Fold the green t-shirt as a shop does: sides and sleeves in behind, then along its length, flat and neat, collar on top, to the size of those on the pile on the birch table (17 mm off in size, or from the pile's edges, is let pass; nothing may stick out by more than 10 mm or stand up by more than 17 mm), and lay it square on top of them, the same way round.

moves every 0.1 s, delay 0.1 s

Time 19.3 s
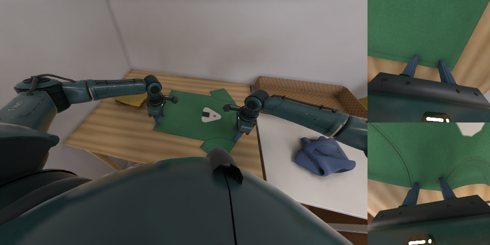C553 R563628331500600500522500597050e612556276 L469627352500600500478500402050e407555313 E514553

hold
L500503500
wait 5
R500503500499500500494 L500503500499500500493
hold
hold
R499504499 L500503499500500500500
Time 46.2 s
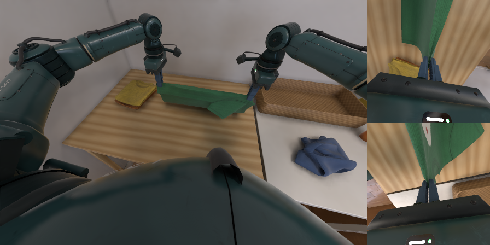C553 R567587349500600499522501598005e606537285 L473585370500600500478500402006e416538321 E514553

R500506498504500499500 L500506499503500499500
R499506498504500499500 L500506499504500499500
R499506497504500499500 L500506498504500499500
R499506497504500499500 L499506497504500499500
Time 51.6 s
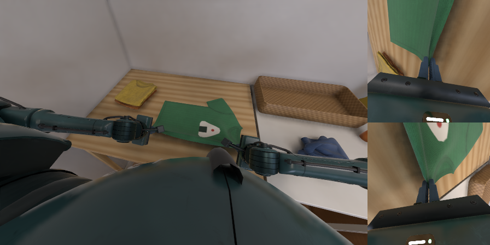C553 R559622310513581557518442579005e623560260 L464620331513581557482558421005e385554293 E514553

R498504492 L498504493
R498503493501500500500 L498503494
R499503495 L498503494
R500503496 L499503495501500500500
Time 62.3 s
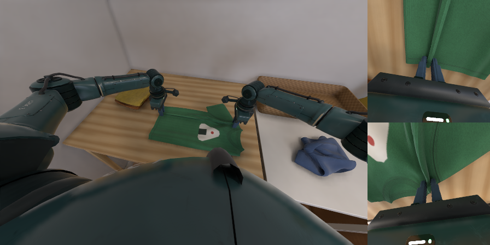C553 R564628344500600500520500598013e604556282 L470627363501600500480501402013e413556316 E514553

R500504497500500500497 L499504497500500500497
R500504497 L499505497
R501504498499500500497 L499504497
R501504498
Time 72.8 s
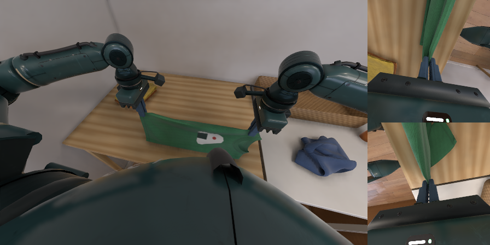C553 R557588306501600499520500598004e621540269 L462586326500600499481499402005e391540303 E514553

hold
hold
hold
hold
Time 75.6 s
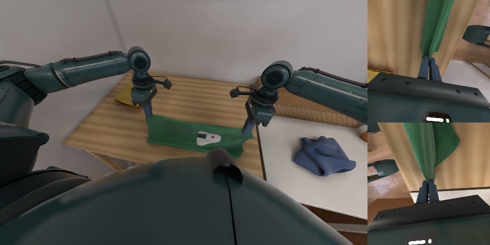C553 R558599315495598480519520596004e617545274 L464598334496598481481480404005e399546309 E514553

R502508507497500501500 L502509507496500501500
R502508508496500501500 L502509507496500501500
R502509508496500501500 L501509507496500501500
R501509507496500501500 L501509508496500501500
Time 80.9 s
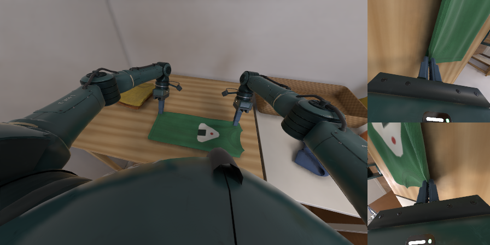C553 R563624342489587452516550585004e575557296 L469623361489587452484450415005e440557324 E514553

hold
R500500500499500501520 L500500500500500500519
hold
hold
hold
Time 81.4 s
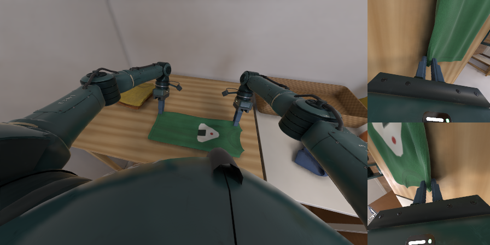C553 R563624342489586451516550585019e574557296 L469623361489587452483450415018e440557324 E514553

hold
hold
R500499501501500500500 L500499501
R501498502502500499500 L500498501501500499500
R502497503502500499500 L501496502502500499500
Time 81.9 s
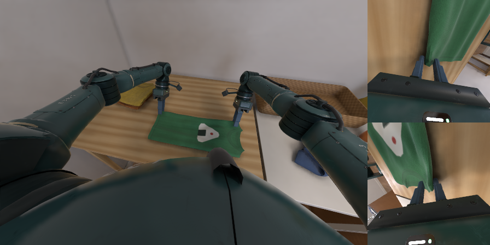C553 R563624342489587451516550585024e574557296 L469623361489587452484450415024e440557324 E514553

R501496504502500500500 L501496503502500499500
R500495504503500500500 L501496503502500499500
R501495504503500499500 L500495503503500499500
R501494503503500499503 L501494503504500500503
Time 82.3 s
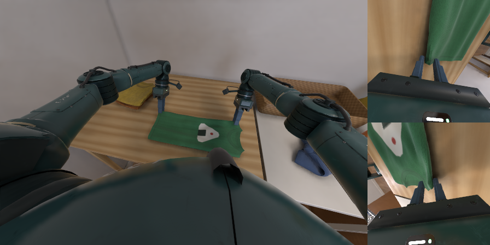C553 R564622343489588455516547587024e578556295 L469621362490588454483453413024e438556324 E514553

R500494503503500499500 L501494503503500499500
R501494502503500500500 L501495502503500499500
R501494502504500500500 L501494502504500499500
R501494502504500499500e513494497 L501494503504500499500
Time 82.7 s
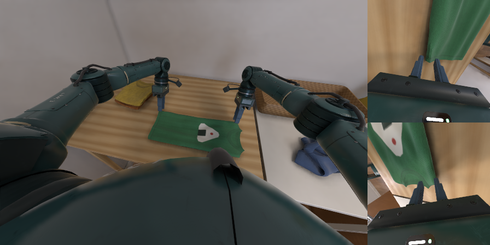C553 R564620345491591459517542589027e582554295 L470619363491591459482458411027e435554324 E514553

R500494501504500499500e513492497 L500494503504500499500
R499494500505502499505 L501494502505498499505
R499493499506506498500 L502493502505494500500
R497493498507509498506 L504493501506491500508
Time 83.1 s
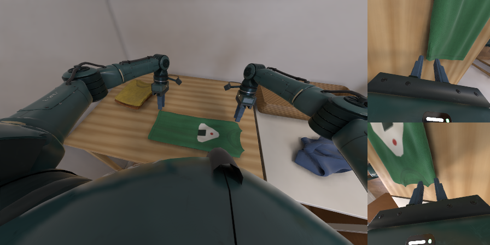C553 R564617345492593465518536592031e589552293 L470616364492593465483464408030e430553323 E514553

R494493496507510498500 L506493500506490500500
R492492494507511498505 L508492499506490501505e491493499
R490492493507511498500 L510492499507490501500
R491494493506509499500 L509494499505492500500
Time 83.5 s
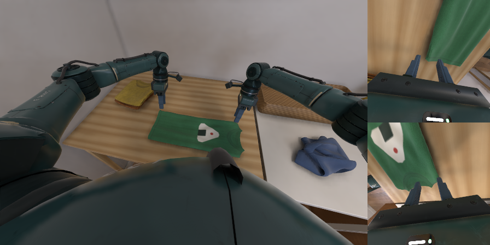C553 R562614343491597477533525591042e599550288 L472613364496596473497473404043e426551322 E514553

L504497500502496500500
hold
hold
hold
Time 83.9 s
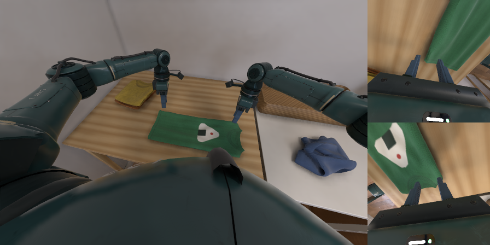C553 R560612342490598484541519589042e603549285 L475611364497597478504478403043e425550322 E514553

hold
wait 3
R496500496501502499500 L503500499500498500500
R492499493501505499503 L506500498501495500500
R490499492502506500500 L508499497501494500500
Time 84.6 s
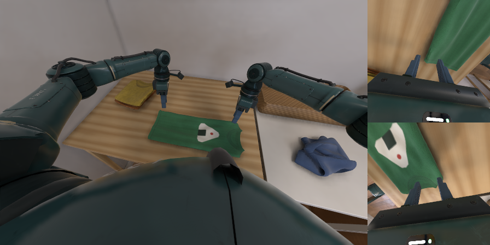C553 R559612341490598484542519589042e603549285 L475611364497597478505478403043e425550322 E514553

R489499491502506500500 L508499498501494501503
R488499490502507500500 L510499497501493501500
R486499490502508500500 L511498497501492501500
R485499489502509500500 L511498497501492501500
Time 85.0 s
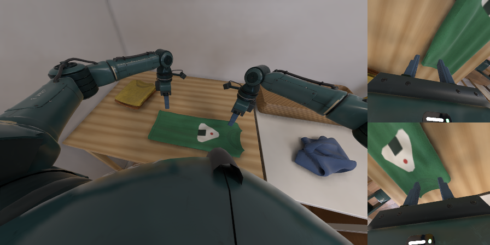C553 R554612337489599488550516585045e605550283 L479611363499598479515479403046e426550323 E514553

R485499488503510500503 L512499497502491501500
R484499487503510500500 L513499496502490501500
R483499487503510500500 L513499496501489501503
R483499487503511500500 L513499496501489501500
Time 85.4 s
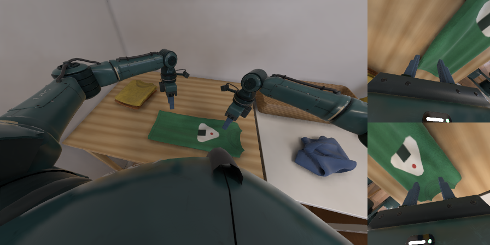C553 R547611332488599494562512577048e607550281 L484610362500598481528482406046e427550323 E514553

R483499486503512499500e502497499 L514499496502489501500
R482499486503513499500 L514499496502488501500
R482499487504513500504 L514499496502487501503
R482500488504513500500 L514499496502487501500
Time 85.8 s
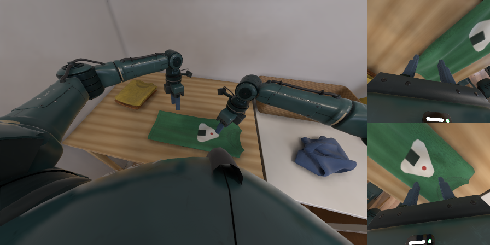C553 R540611326488599502575508565048e608550281 L490610360501599484545485412049e430551324 E514553

R482500488504513500500 L514499495502487501500
R482499488504514500500 L514500495502487501500e505498501
R483499489504514500503 L514500496502487501504e507497502
R484500490504514499500 L514499496502486501500
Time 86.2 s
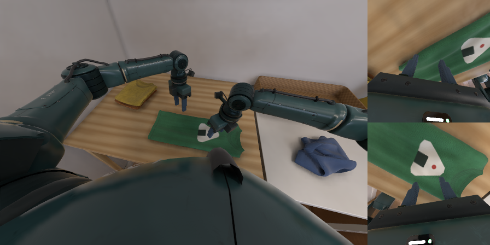C553 R532611320489599511587504549052e606552282 L496610358502599487562489422052e432551324 E514553

R484500491504514499500 L514500495502486501500
R485500493504514500500 L513500496503486501500
R486500494504515500503 L512500496503486501503
R486500494504515499500 L512500496502486501500
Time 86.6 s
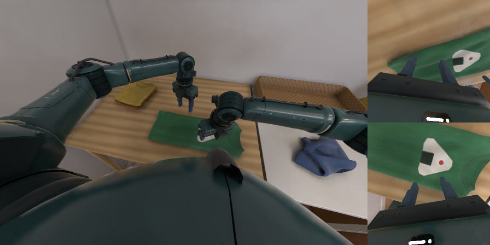C553 R525611316493598519596501530055e602554285 L502609356503600492577493437056e435551325 E514553

R487500495504514499500 L511500496502487501500
R489501497504514500500 L511500496502487501500
R490501499504513500500 L510500496502487501500
R490501499503510500500 L510501496501490501500
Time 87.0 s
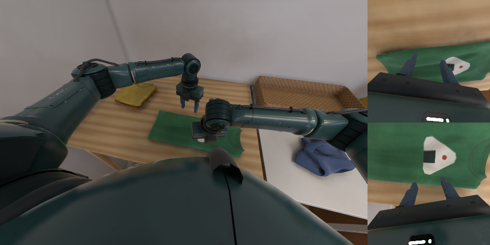C553 R519611314498597526600500508058e595556288 L507609355502600496589496454059e438551325 E514553

R491502499502507500500 L509503497501493501500
R492505500502505499500 L508505497501495501500
R492507500502505499500 L507507497501495500500
R493508501502505500500 L507508497501495500500
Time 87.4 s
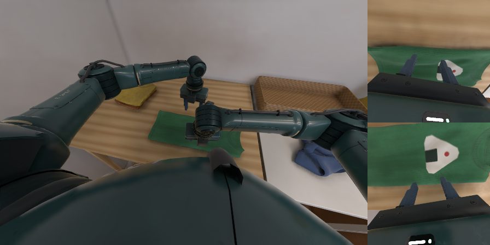C553 R515612314502595530600499495058e590559290 L512611353501600498594498466059e442552325 E514553

R494509500501504500500 L507509497500496500500
R495509500501504500500 L506510498500496500500
R495509500501504500500e493503502 L505510498501496501500e505501499
R495509501501503500500 L504510498501497501500
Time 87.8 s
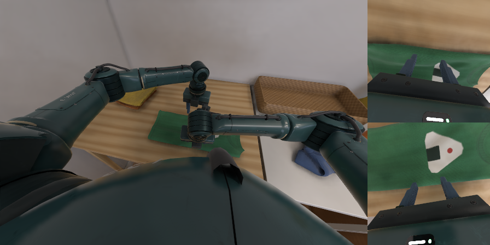C553 R512616314505595532599499488058e586562291 L514615352501600498596498472059e444554325 E514553

R496508501501503500500 L504509498501497500500
R497508500501503500500 L504509498500497500500
R497507500501503500500 L503507498500497500500
R497506500501503500500 L503507499
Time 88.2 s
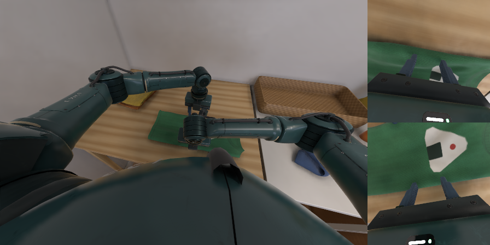C553 R511619314506594533599499483058e583563291 L516619351500600499597500477059e447556324 E514553

R498505500 L502506499501498500500
R499503500 L501503499
hold
L500500500
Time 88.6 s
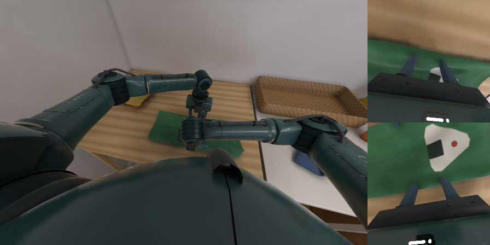C553 R510621314507594534598499480058e581565291 L517621351500600500598500480059e447557324 E514553

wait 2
L500501500
R500502501 L500503500
R501505502 L500505499
R501506502 L500506499
R501506502 L500507499
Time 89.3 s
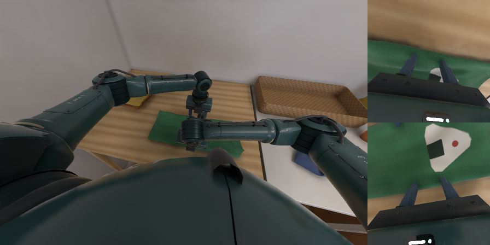C553 R510623314507594533598500481058e581565291 L517622351500600500598500480059e447558324 E514553

R500506502 L499507499
R500505502 L499507499
R500504502 L500505499
R500504502 L500504499
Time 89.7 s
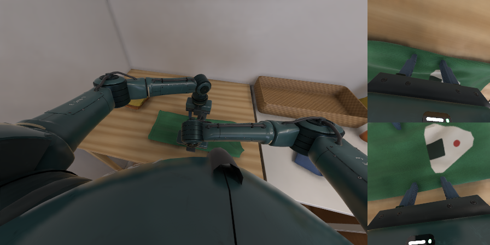C553 R510625315507594533598499481058e581566291 L517625350500600500598500480059e447559323 E514553

R501504501 L500504500
R501503501500501500503 L500504500
R500503501500501500503
R500503501 L500504499
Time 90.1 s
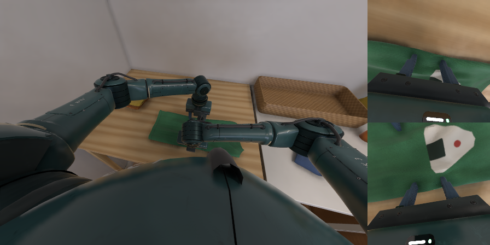C553 R510626316507594534598499480061e581567291 L517626351500600501598500480058e448560323 E514553

R500503500500500500497
hold
R501503500
hold
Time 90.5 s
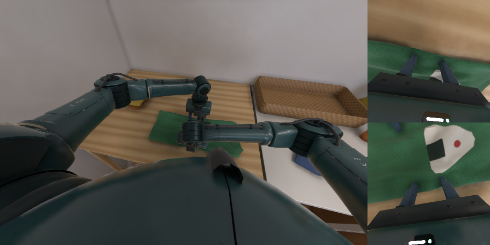C553 R510627316507594534598500480058e581567291 L517626351500600501598500480058e448560323 E514553

hold
hold
R501504501499500500503
hold
R501503500
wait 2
R500503500500500500493 L500504499499500500495
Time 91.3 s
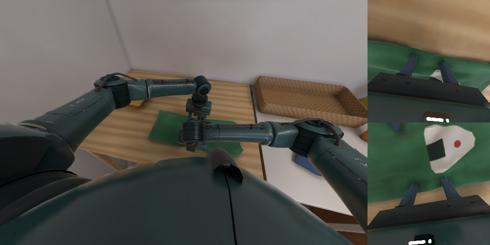C553 R510627316507594534598500480060e581567290 L517626351500600501598500480058e448560323 E514553

R500504500
R501504500
hold
R501504500499500499495 L500504500499500500495
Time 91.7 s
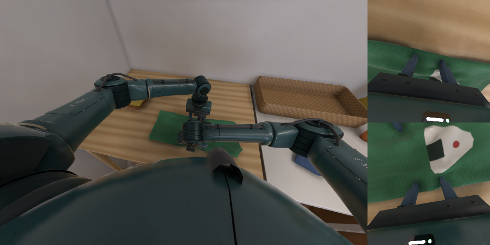C553 R510627316507594534598500480054e581567290 L517626351500600501598500480054e448560324 E514553

hold
hold
R501503500
R501503500500500500494 L500504500500500500494
R501504500
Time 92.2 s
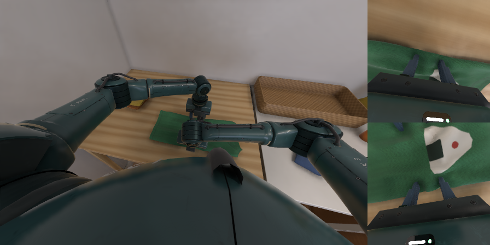C553 R510626316507594534598500480049e581567291 L517626351500600500598500480049e448560324 E514553

hold
hold
R501504500499500500495 L500504500499500500495
hold
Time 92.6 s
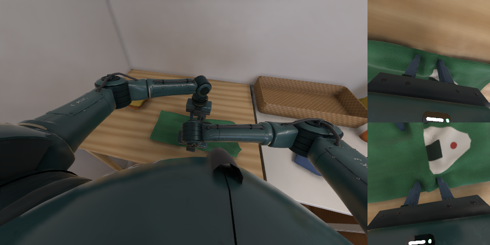C553 R510627316507594534598500480040e581567290 L517626351500600500598500480040e448560324 E514553

hold
hold
R501504500499500499494 L500504500500500499494
hold
R500504500500500500500 L499504500
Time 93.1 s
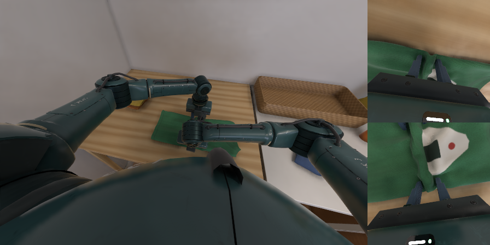C553 R510627316507594534598500480034e581567290 L517626351500600500598500480034e448560324 E514553

hold
R501504500499500500495 L499505500500500500495
hold
L500504499
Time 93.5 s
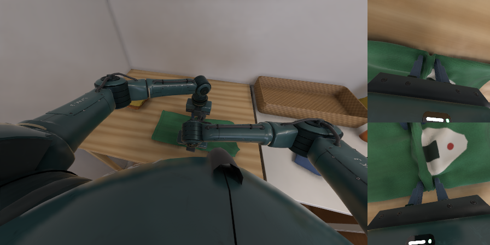C553 R510627316507594534598500480029e581567290 L517626351500600501598500480029e448560324 E514553

hold
R501503500500500500494 L500504500499500500495
R501504500
hold
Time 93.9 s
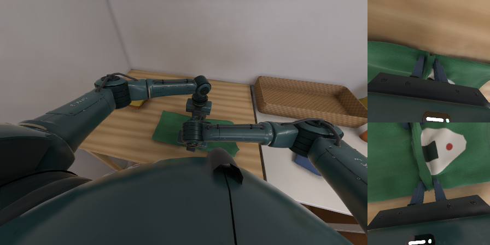C553 R510626316507594534598500480024e581567290 L517626351500600500598500480025e448560323 E514553

hold
R501504500499500499495 L500504499500500500494
hold
L499504500
hold
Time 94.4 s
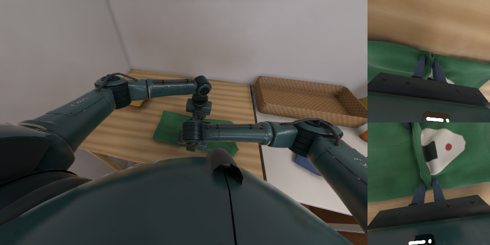C553 R510627316507594534598499480020e581567290 L517626350500600501598500480020e448560323 E514553

R500504500500500500494 L500504500499500500494
hold
hold
hold
R501504500499500500495 L499505500500499500494
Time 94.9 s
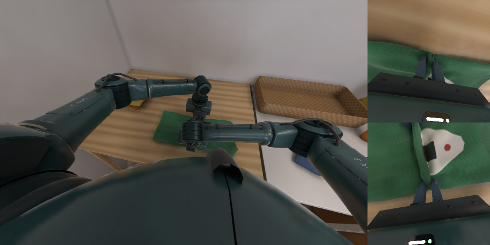C553 R510627316507594534598500480014e581567290 L517626351500600500598500480015e448560323 E514553

hold
L499504499
hold
R501504499499500500497 L500504500499500500496
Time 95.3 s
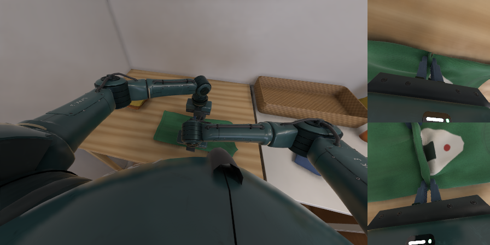C553 R510627316507594534598500480010e581567290 L517626350500600501598500481011e448560323 E514553

R501504500499500500497
L499505500
hold
L499504500
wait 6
L499505500
hold
hold
L499504500
hold
hold
hold
hold
L499505500
hold
hold
L499504500
hold
hold
hold
hold
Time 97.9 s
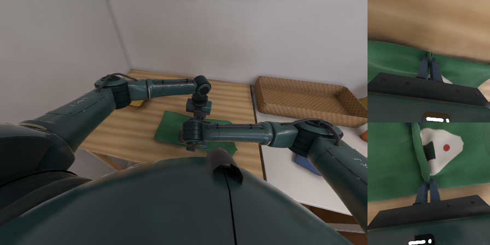C553 R510627317507594534598500480008e581567290 L517626351500600500598500480008e448560323 E514553

L499505500
hold
hold
L499504500
hold
hold
hold
L499505500
hold
hold
L499504500
hold
hold
hold
hold
L499505500
hold
hold
L499504500
hold
hold
hold
L499505500
hold
hold
L499504500
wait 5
R502502499 L500503500
R502500499 L500500500
R501498499 L500498500
R501495500 L500495501
R501492500 L501492500
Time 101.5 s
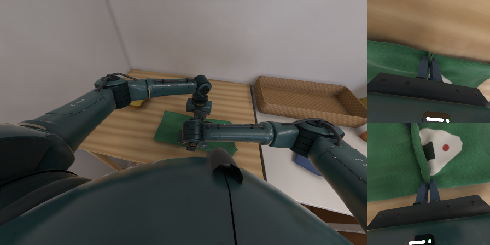C553 R510626316507594533598500480007e582567290 L517626350500600500598500481008e448560323 E514553

R501491500 L501491500
R500491500 L501491500
R500490500 L501490500
R501489500 L501489500
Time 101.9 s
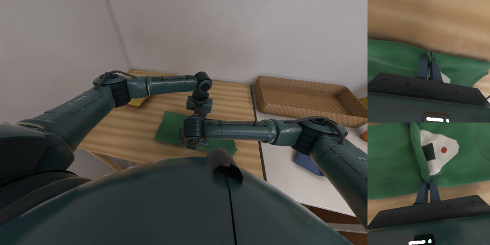C553 R511622316507594533598500480007e582566291 L518622350500600500598500481008e448558324 E514553

R501489500 L501489500
R501488500 L501488500
R501488499 L501488500
R501488499 L501488500
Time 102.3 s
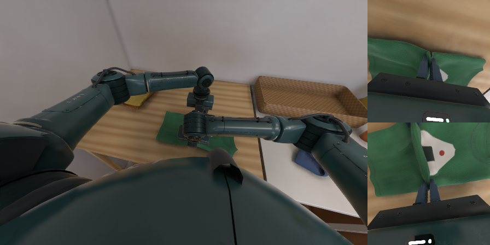C553 R511617316507594533598500480007e583564291 L518617350500600500598500481008e447556324 E514553

R501487500 L501488500
R501487500 L501487500
R501488500 L501487500
R501488500 L501487500
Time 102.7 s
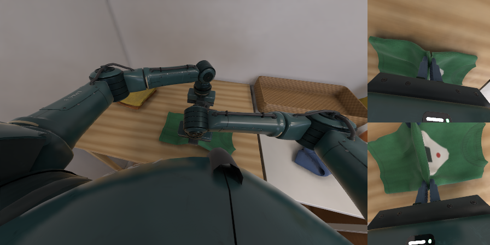C553 R511612316507594533598500480007e583561292 L518611350500600500598500481008e447554325 E514553

R501487500e500491503 L501488499
R501488500e500490503 L501488499
R500489500 L501488500
R501489500 L502489500
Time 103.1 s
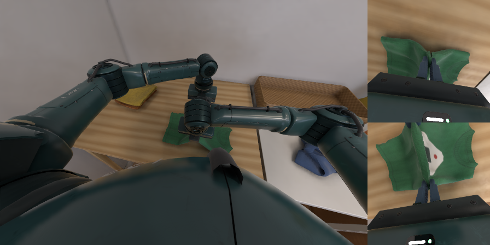C553 R512606316507594533598500480007e584558293 L519606350500600500598500481008e447551325 E514553

R501489500 L501490500
R501490500 L501491500
R500492500 L501491500
R500492500 L501492500
